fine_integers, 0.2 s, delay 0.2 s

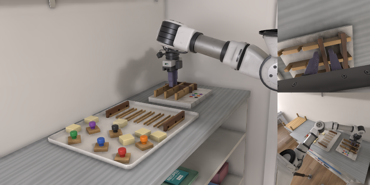R 739 -359 58, 0 0 -100, -9 -100 0, 27. Base. Camera 168 886 435, 50 -81 -29, -86 -51 -6
73945,-35851,5763,31380,-1354,-55,2704,0,0,0

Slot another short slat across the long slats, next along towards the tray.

75432,-31049,9018,31352,2067,-38,2704,-16,-1,1
